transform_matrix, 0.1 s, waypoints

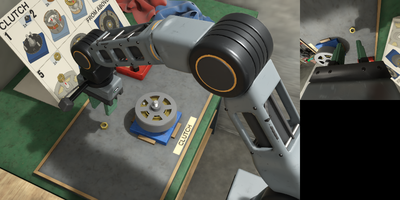R 542 -86 116, 0 -1 -100, 99 -11 0, 34. Base. Camera 180 355 822, 29 -56 -78, -90 -44 -2
matrix: 0.107 0.994 -0.002 0.542 0.994 -0.107 -0.007 -0.086 -0.007 -0.001 -1.000 0.116; gripper: 0.034
base: 0.000 0.000 0.000

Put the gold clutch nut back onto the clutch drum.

matrix: 0.148 0.989 0.004 0.549 0.989 -0.148 -0.005 -0.083 -0.005 0.004 -1.000 0.096
base: 0.000 0.000 0.001
